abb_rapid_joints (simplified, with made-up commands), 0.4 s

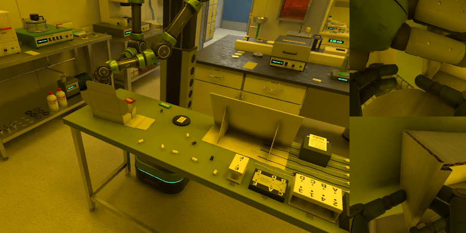R joints -2 -5 90 -22 -59 -87, 517 -186 877, 34 38 -86, -31 91 28, 5, tips 0 -10 127, 12 13 130, -12 11 131. L joints -37 30 52 -4 -76 -44, 556 -205 930, 18 -64 -74, -2 75 -66, 24, tips 0 19 124, 12 -23 130, -12 -23 130. Torso joints 794. Base. Camera 1391 813 1608, -75 -41 -52, -50 87 4
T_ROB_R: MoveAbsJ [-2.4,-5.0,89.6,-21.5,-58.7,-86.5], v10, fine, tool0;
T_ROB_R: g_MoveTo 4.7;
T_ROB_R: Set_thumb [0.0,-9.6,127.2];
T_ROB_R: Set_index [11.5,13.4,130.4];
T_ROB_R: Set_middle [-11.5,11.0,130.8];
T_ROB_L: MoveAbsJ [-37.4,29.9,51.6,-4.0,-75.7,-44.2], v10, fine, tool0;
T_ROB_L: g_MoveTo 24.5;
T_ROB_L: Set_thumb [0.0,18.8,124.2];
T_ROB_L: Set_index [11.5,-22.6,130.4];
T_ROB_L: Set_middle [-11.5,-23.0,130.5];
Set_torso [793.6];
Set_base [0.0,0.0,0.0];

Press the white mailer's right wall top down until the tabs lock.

T_ROB_R: MoveAbsJ [-2.2,-4.9,89.6,-21.2,-58.9,-86.8], v10, fine, tool0;
T_ROB_R: g_MoveTo 0.0;
T_ROB_R: Set_thumb [0.0,-6.5,126.6];
T_ROB_R: Set_index [11.5,9.9,128.3];
T_ROB_R: Set_middle [-11.5,1.8,124.7];
T_ROB_L: MoveAbsJ [-37.0,29.1,52.6,-2.8,-76.1,-44.9], v50, fine, tool0;
T_ROB_L: g_MoveTo 53.6;
T_ROB_L: Set_thumb [0.0,52.4,133.9];
T_ROB_L: Set_index [11.5,-22.6,130.7];
T_ROB_L: Set_middle [-11.5,-23.1,131.0];
Set_torso [792.0];
Set_base [-0.1,-0.1,0.0];
